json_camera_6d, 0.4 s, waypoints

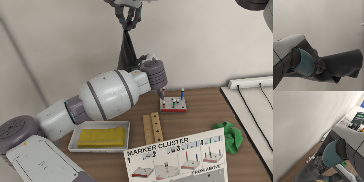R -37 -275 804, -5 52 85, 91 -32 25, 0, tips 19 47 154, 26 62 154, 6 58 154. L -2 -110 905, -62 5 78, -54 70 -47, 0, tips 20 -49 154, 33 -61 155, 7 -61 154. Base. Camera 931, -6 -74 -66
{"right": {"position": [-0.037, -0.275, 0.804], "rotation": [-0.401, -0.791, 0.462, 0.915, -0.315, 0.253], "gripper": 0.000, "thumb": [0.019, 0.047, 0.154], "index": [0.026, 0.062, 0.154], "middle": [0.006, 0.058, 0.154]}, "left": {"position": [-0.002, -0.110, 0.905], "rotation": [0.567, 0.716, 0.406, -0.540, 0.696, -0.473], "gripper": 0.000, "thumb": [0.020, -0.049, 0.154], "index": [0.033, -0.061, 0.155], "middle": [0.007, -0.061, 0.154]}, "base": [0.000, 0.000, 0.000]}

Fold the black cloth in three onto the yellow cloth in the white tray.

{"right": {"position": [-0.039, -0.271, 0.802], "rotation": [-0.465, -0.767, 0.443, 0.881, -0.353, 0.314], "gripper": 0.000, "thumb": [0.024, 0.075, 0.144], "index": [0.029, 0.044, 0.147], "middle": [0.007, 0.053, 0.150]}, "left": {"position": [-0.015, -0.091, 0.876], "rotation": [0.574, 0.744, 0.343, -0.593, 0.666, -0.452], "gripper": 0.000, "thumb": [0.024, -0.075, 0.144], "index": [0.029, -0.046, 0.148], "middle": [0.007, -0.054, 0.151]}, "base": [0.000, 0.000, 0.000]}
